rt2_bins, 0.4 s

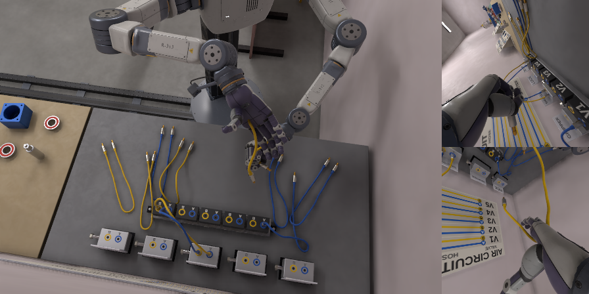R 726 -228 517, 95 -29 14, 29 60 -74, 96, tips 15 -35 107, 21 129 108, 4 129 109, -12 130 105, -30 123 86. L 686 -179 179, 81 -53 -24, 55 83 2, 0, tips 34 -64 102, 20 -42 64, 6 -40 64, -10 -38 58, -22 -38 55. Base. Camera 962 -377 1184, -36 12 -92, 34 94 -1

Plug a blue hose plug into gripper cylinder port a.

0 124 124 138 159 88 121 0 128 128 128 128 128 128 128 128 128 128 128 128 128 128 128 128 128 128 128 128 128 255 128 127 127 128 128 128 128 128 128 128 128 128 128 129 128 128 128 128
